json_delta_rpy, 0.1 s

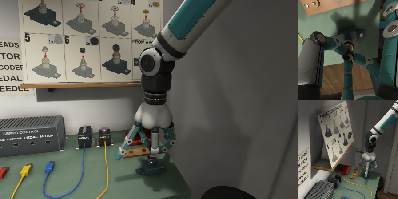R 332 479 72, 0 -1 -100, -67 -74 1, 17, tips 0 -17 133, 91 -30 145, 10 14 133, -10 13 133, -95 -31 143. Camera -93 435 368, 94 13 -31, 16 -99 5

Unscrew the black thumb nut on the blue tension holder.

{"arm": {"position": {"x": 0.1, "y": -0.2, "z": 0.4}, "rotation": {"roll": -0.5, "pitch": -0.2, "yaw": -1.0}, "grip": 0.12, "middle": {"middle_x": 1.2, "middle_y": 0.2, "middle_z": 0.4}}}
